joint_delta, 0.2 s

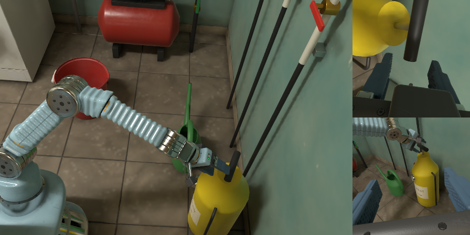R joints -11 -35 -12 140 63 37 81, 364 -152 731, 67 71 -19, 73 -68 1, 94. L joints -8 34 1 82 -55 26 118, 744 183 573, 74 1 -67, 65 -25 72, 56. Torso joints 108. Camera 554 -330 1509, 4 61 -79, 100 3 7

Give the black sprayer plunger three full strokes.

L521564504432509490474500
